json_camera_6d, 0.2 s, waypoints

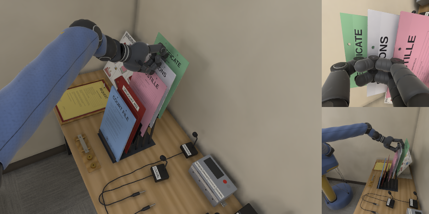R 1 -173 906, 67 3 74, -53 72 45, 0, tips 0 -17 166, 15 -25 119, -15 -25 119. Base. Camera 1014, 18 -66 -73
{"arm": {"position": [0.001, -0.173, 0.906], "rotation": [0.519, 0.694, -0.498, -0.533, 0.719, 0.446], "gripper": 0.000, "thumb": [0.000, -0.017, 0.166], "index": [0.015, -0.025, 0.119], "middle": [-0.015, -0.025, 0.119]}, "base": [0.000, 0.000, 0.000]}

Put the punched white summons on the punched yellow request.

{"arm": {"position": [0.000, -0.172, 0.907], "rotation": [0.519, 0.694, -0.499, -0.530, 0.719, 0.449], "gripper": 0.000, "thumb": [0.000, -0.017, 0.167], "index": [0.015, -0.025, 0.119], "middle": [-0.015, -0.025, 0.119]}, "base": [0.000, 0.000, 0.000]}
